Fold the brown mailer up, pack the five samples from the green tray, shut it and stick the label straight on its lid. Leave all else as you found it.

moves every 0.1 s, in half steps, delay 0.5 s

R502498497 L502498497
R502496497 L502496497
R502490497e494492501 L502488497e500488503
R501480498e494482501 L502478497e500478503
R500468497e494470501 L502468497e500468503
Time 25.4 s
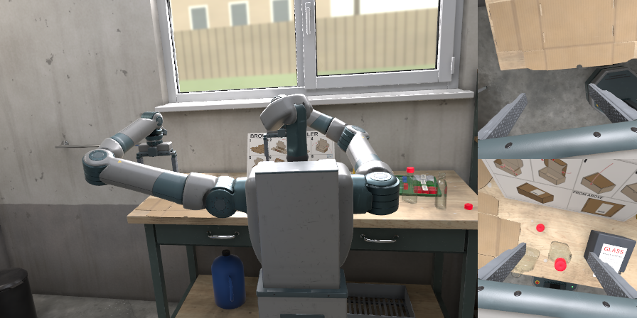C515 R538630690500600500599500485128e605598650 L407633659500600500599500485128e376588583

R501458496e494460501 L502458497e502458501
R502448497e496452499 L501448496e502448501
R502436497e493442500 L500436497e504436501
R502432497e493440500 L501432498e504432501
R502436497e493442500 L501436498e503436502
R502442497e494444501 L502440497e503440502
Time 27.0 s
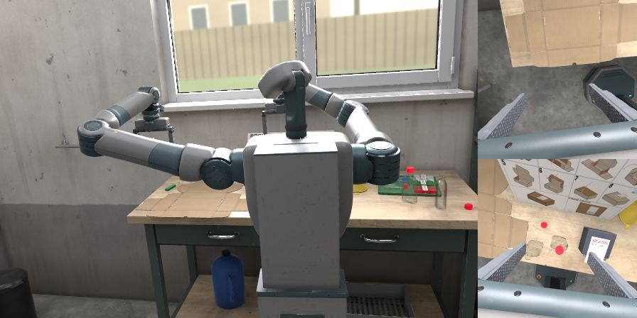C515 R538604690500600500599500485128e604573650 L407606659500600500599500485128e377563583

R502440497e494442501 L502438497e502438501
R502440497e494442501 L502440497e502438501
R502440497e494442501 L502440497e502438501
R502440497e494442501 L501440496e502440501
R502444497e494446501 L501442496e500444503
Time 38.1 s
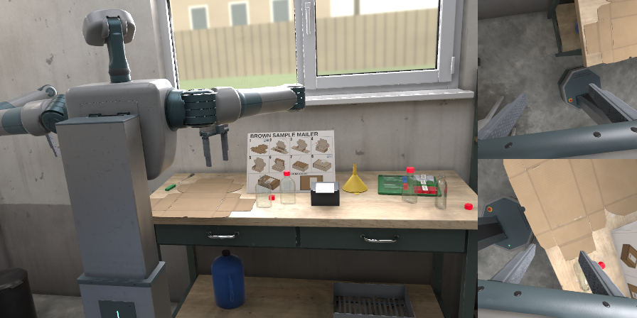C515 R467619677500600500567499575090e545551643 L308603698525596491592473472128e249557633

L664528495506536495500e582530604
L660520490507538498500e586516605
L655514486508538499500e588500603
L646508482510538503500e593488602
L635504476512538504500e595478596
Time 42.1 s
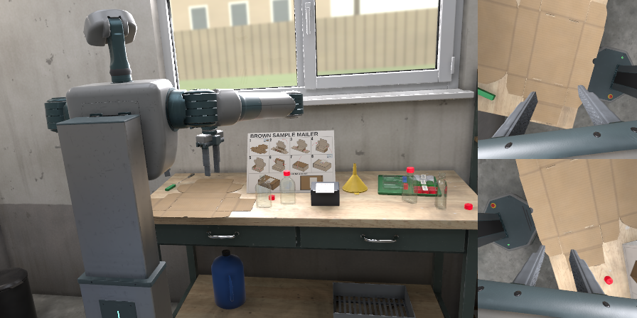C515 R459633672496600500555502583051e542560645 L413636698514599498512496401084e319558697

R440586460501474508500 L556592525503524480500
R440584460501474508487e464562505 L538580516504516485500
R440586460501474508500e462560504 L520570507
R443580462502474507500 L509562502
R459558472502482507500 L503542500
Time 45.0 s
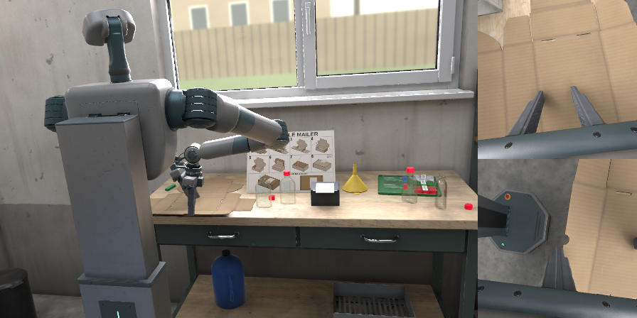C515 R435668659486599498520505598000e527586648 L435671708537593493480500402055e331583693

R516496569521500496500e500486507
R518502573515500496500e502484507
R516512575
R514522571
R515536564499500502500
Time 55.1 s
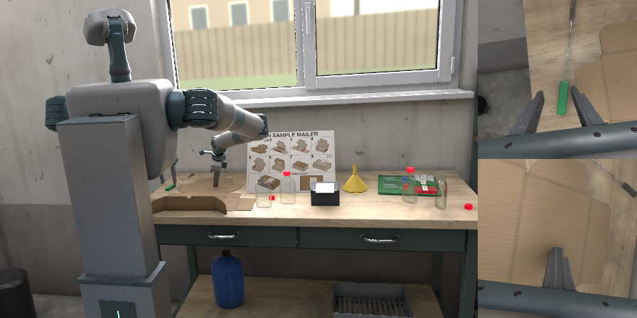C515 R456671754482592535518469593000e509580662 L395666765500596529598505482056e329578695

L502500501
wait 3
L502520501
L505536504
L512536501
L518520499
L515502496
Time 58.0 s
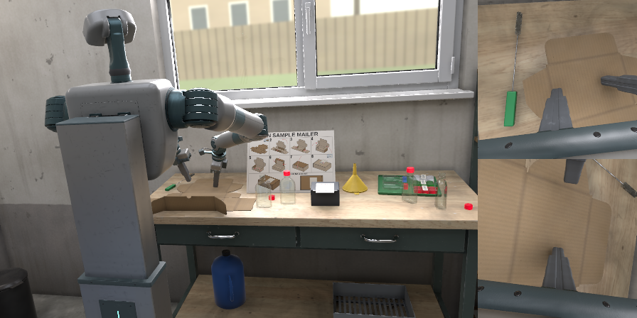C515 R456671754482592534518469593000e509580662 L425664758526592529595481474000e337583694

hold
hold
L494466501499504492500
L485434504496506485515
L453426512
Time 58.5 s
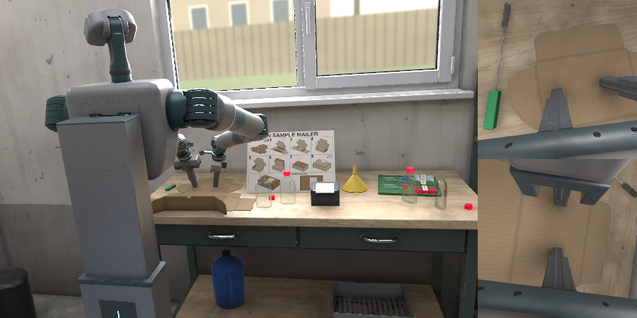C515 R456671754482592534518469593000e509580662 L430670757515594532597492478000e348585694

L422440521495502496535
L391468528497498510500e438468506
L376490532497494520518e454470505
L368504533500492527500e464472505
L370512533498490529503
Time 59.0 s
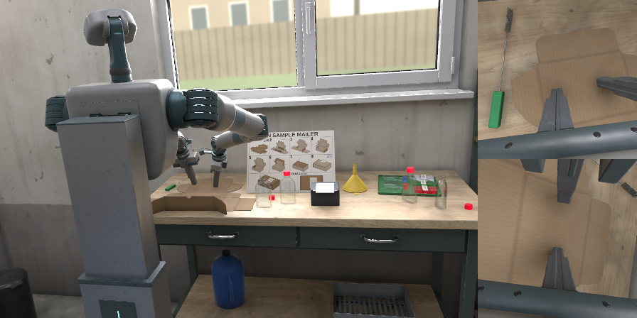C515 R456671754482592534518469593000e509580662 L427663757520593531596487476015e342582695

L399528524499492524500
L435544516
L470548507
L488546503
L494540501
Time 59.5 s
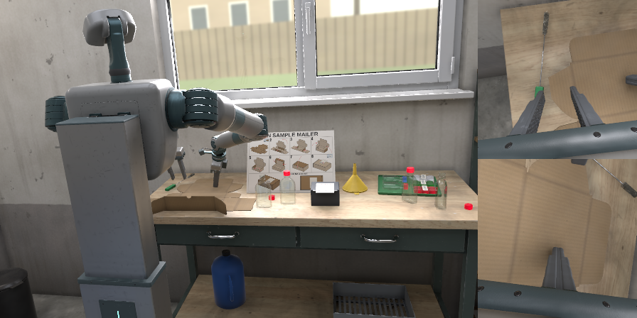C515 R456671754482592534518469593000e509580662 L404660763508595530598498480056e331576696

L497536500
L498526499
L501516498
L510506497
L515502496
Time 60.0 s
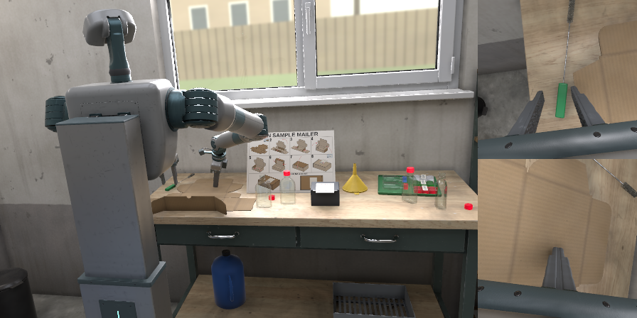C515 R456671754482592534518469593000e509580662 L396669765501596529598504482056e331580695

L518502496
hold
L512504497500500500500
hold
hold
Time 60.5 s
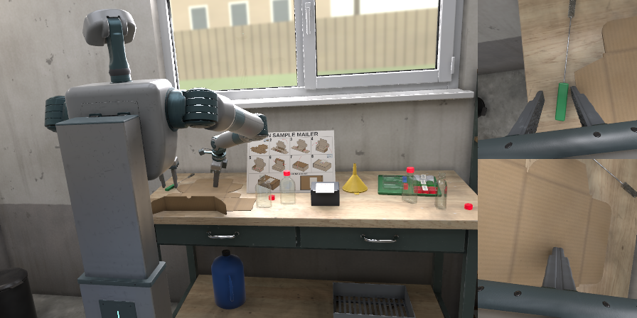C515 R456671754482592535518469593000e509580662 L395671765501595530598505482055e332581694

L512494497
L512486497
L517470498501502496500
L521456496502502491500
L531448496502506484500
L540448493501508476500e470484500
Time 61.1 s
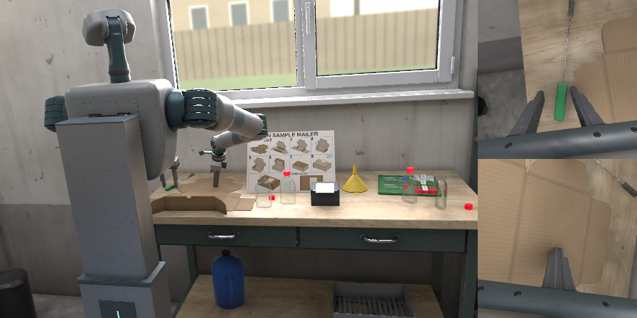C515 R456671754482592535518469593000e509580662 L396671765500595530598505482054e333582694

L554458491500510470500e472492497
L565470486498510466489
L573488482498510469500
L576498479498510473486
L582506474
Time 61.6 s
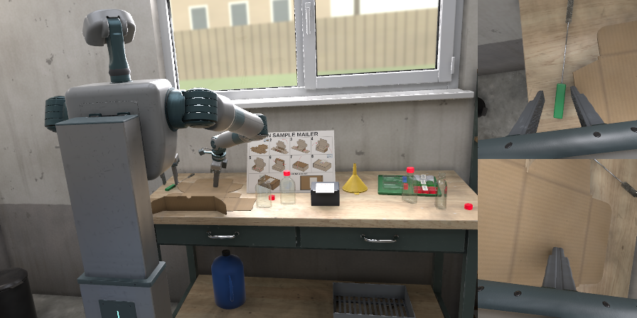C515 R456671754482592534518469593000e509580662 L398665765504595530598502481054e329579695

L582510471498504489486
L583518470
L575510476501500498489
L570518477502500501500e561508506
L563530480501498506500e572512504
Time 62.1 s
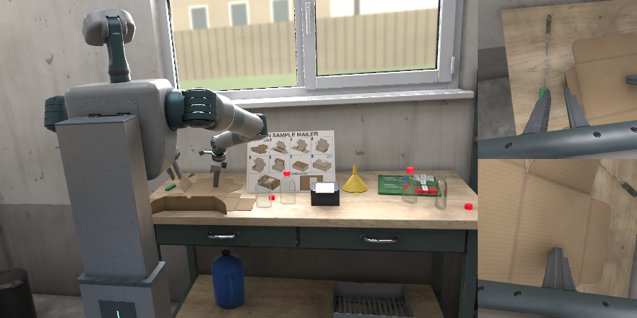C515 R456671754483592535518468593000e509580662 L408659763524593530596483475026e326580694

L552544484502496514500
L542550487503492522500
L526540492504494521500
L514522495503496512500
hold
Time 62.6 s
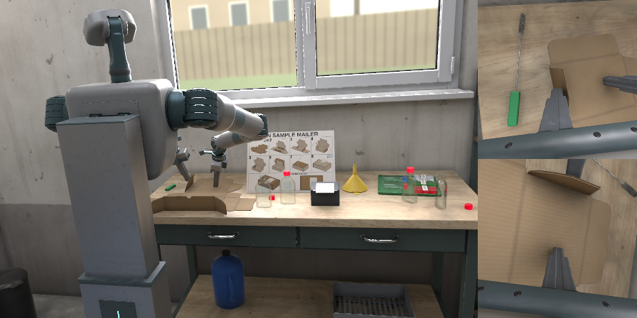C515 R456671754482592535518469593000e509580662 L422662759526592529595481474000e334583694

hold
hold
L493484500497504488500
L485462504494508478500
L474440505495508476500
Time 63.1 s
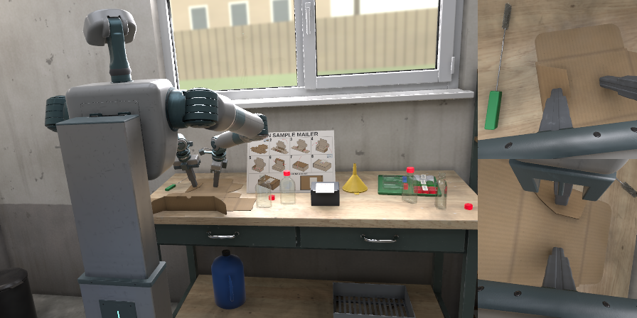C515 R456671754482592535518469593000e509580662 L429670757515594532597492478000e348585694

L470426507
L476416505499504492500e454460511
R499512494 L492414501498506496510e472452514
R501490496 L509430492500528500500
R504464495499506502500 L520456483500552503519
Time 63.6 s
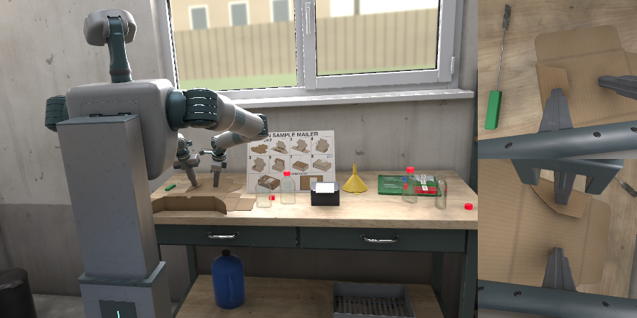C515 R456671754482592535518469593000e509580662 L429667757521593530596486476000e341584694

R513444492498526506500 L529474474502572504500
R524434488498546509500e532464497 L533480470504582505509
R533448482496564512500 L532486467506586505500
R540468480495574514500 L530494467506586505509
R541486478495578514500 L526506472508586503500
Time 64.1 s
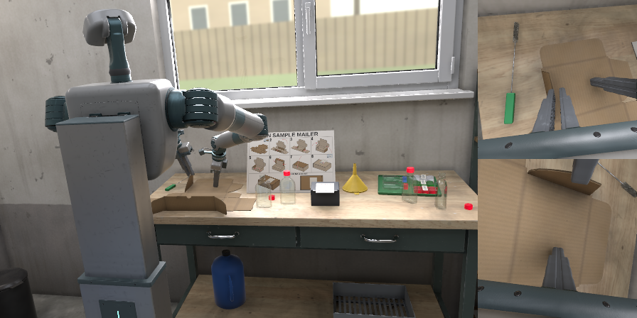C515 R456671754482592534518469593000e509580662 L426653758528592528594481470010e334577696

R543492480495580514500 L522516474510586503509
R543494480494582515500 L515528476513588502500
R544494478494582515500e506506495 L511536478516586499508
R542496477494582515500 L508542479517586498500
R542496477495582514500 L506552482517582498500
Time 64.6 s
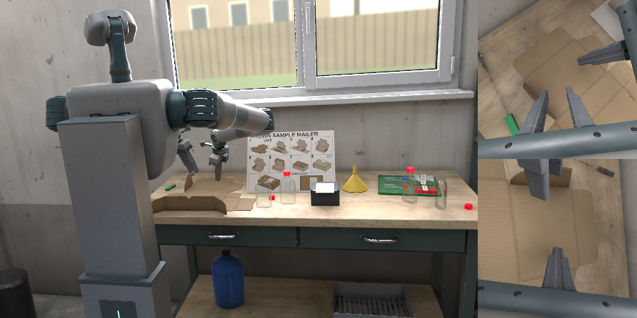C515 R461661752489592537552473581000e517575660 L432649752536593511561486422037e338575697

R541496476495582514500 L505570484514566498500e553532490
R544496475495582514500 L503584490510546500500
R542496477494582515500 L500580493
R541496476495576514500 L499566494504512501503
R529496482496556509500 L498540496
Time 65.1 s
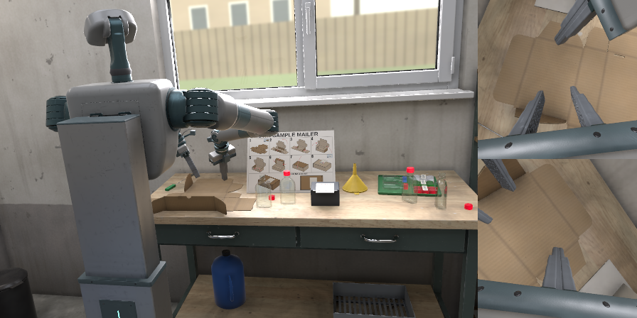C515 R470660749500593536590484541000e520576657 L435656748538592497507494400054e345579696

L494520495
L479510492
L461510486
L444510481
L434510478
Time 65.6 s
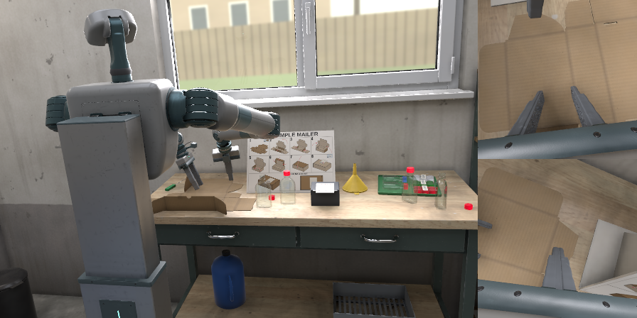C515 R479660744509595530599494488000e521579656 L436670747537593492481499402057e352585694

R497498498500500500500 L430510477
L432510477
L449510482500500503500
R498504499 L467512488
R498528499 L482516491
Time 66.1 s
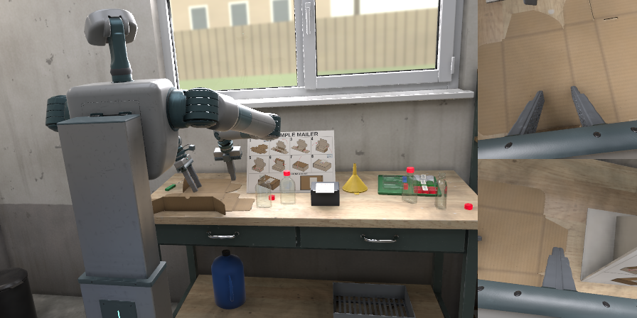C515 R480660743511595528598495479000e521579656 L433671746537592493480500402056e347586694

R498550499e480522503 L489522494
R498548499
R498530499
hold
hold
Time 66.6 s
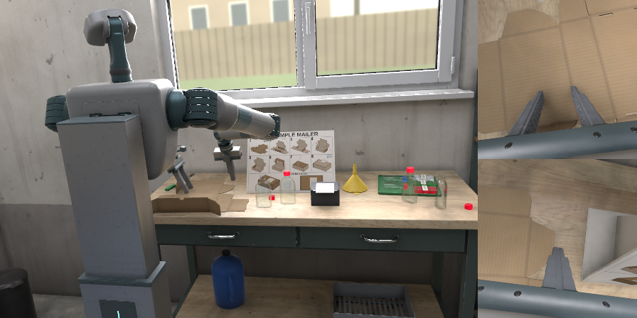C515 R480660743511595528598495479000e521579656 L423671743537592493481500402056e335587693

hold
hold
hold
hold
R497498500
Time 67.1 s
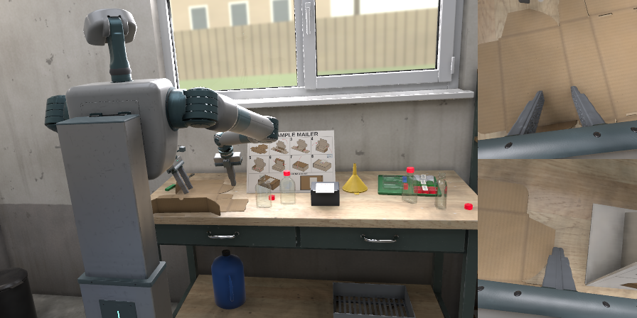C515 R480667743511595528598495479000e519582656 L423671743538592493481500402056e335587693

hold
R496496502
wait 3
R512502507511496498500
R520506513521492496500
R522520511521492496500
R511532506
R504530501
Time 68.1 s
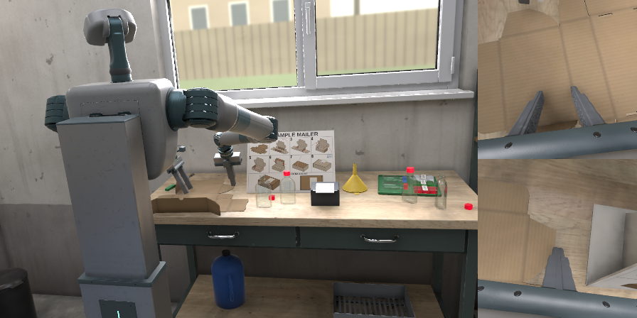C515 R479667744511595528598495479000e518582656 L423671743538592493481500402056e335587693

R497518500
R488506503
R480502503
R478494503
R480486503499498502500
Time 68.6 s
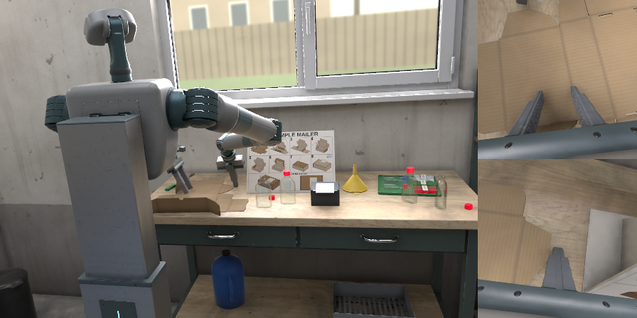C515 R483671745511592538598495482000e521585652 L423671743538592493481500402056e335587693

R486470502500498503500
R480456503500496507500
R474448505500494513500e516474502
R465448506500492520500
R452454507500490527500
